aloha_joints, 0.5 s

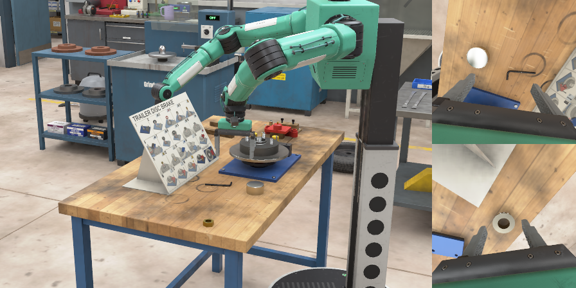R joints 78 19 -116 55 98 -58 -75, 717 -195 41, 0 1 -100, 94 35 1, 68. L joints 88 48 -123 122 69 -63 -23, 430 220 127, 0 0 -100, 97 -23 0, 110. Torso joints 837. Base. Camera 489 2236 806, 0 -95 -30, -100 0 0
[1.541, 0.837, -2.143, 2.136, 1.201, -1.092, -0.400, 1.00, 1.356, 0.338, -2.029, 0.954, 1.717, -1.011, -1.308, 0.62, 0.837, 0.000, 0.000, 0.000]

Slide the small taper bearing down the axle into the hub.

[1.541, 0.837, -2.143, 2.136, 1.201, -1.092, -0.401, 1.00, 1.328, 0.323, -2.026, 0.918, 1.706, -1.004, -1.326, 0.62, 0.837, 0.000, 0.000, 0.000]
